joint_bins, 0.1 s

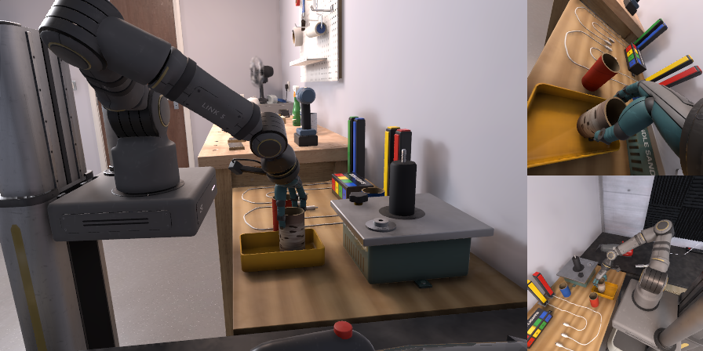R joints 93 59 70 133 -37 29 -63, 358 -25 90, 0 0 -100, 46 89 0, 62, tips 13 2 105, 18 77 105, 4 76 105. Torso joints 560. Base. Camera 334 -767 365, -4 97 -24, 100 2 -5

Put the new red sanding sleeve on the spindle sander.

129 126 136 129 132 134 128 216 128 128 128 128 128 128 128 128 128 128 128 128 128
